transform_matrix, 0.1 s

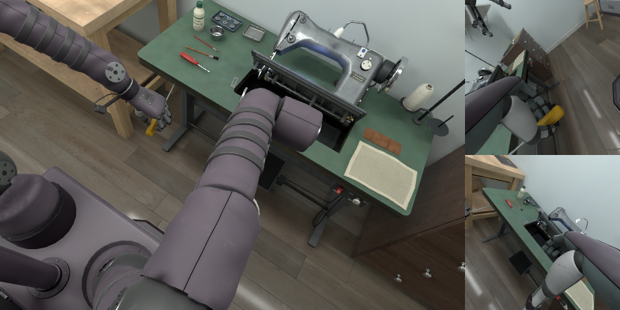R 499 -250 1039, 0 -1 -100, 94 34 0, 114, tips 15 -25 137, 21 109 140, 4 110 141, -13 110 136, -28 111 118. L 457 90 843, 14 -1 -99, -25 97 -4, 15, tips 15 -19 140, 21 -49 141, 3 -49 140, -13 -46 135, -27 -46 121. Camera 80 -315 1646, 47 16 -87, 53 -84 14
right matrix: -0.342 0.940 0.003 0.499 0.940 0.342 -0.005 -0.250 -0.006 0.001 -1.000 1.039; gripper: 0.114; thumb: 0.015 -0.025 0.137; index: 0.021 0.109 0.140; middle: 0.004 0.110 0.141; ring: -0.013 0.110 0.136; little: -0.028 0.111 0.118
left matrix: -0.957 -0.253 0.140 0.457 -0.257 0.966 -0.008 0.090 -0.133 -0.044 -0.990 0.843; gripper: 0.015; thumb: 0.015 -0.019 0.140; index: 0.021 -0.049 0.141; middle: 0.003 -0.049 0.140; ring: -0.013 -0.046 0.135; little: -0.027 -0.046 0.121

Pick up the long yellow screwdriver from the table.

right matrix: -0.342 0.940 0.003 0.499 0.940 0.342 -0.005 -0.250 -0.006 0.002 -1.000 1.039; thumb: 0.015 -0.025 0.138; little: -0.028 0.112 0.118
left matrix: -0.973 -0.176 0.150 0.505 -0.180 0.983 -0.016 0.083 -0.145 -0.043 -0.989 0.856; gripper: 0.001; thumb: 0.018 -0.065 0.123; index: 0.018 -0.023 0.126; middle: 0.004 -0.037 0.133; ring: -0.011 -0.043 0.134
